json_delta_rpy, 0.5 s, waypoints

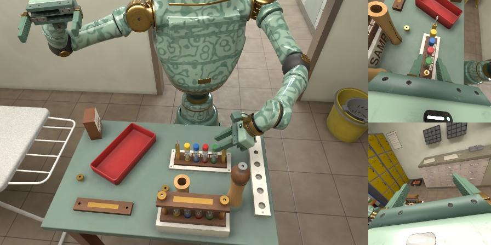R 415 -445 510, 99 -1 -13, -1 -100 -2, 110. L 530 -37 131, -18 -69 -70, -97 26 0, 33. Base. Camera 1015 -212 808, -66 9 -75, 16 99 -3

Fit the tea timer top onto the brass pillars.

{"right": {"position": {"x": -0.1, "y": -0.5, "z": -0.2}}, "left": {"position": {"x": -2.5, "y": -8.3, "z": 28.5}, "rotation": {"roll": 0.0, "pitch": 0.0, "yaw": -0.1}}, "base": {"forward": 0.0, "left": -0.1, "turn_left": 0.0}}
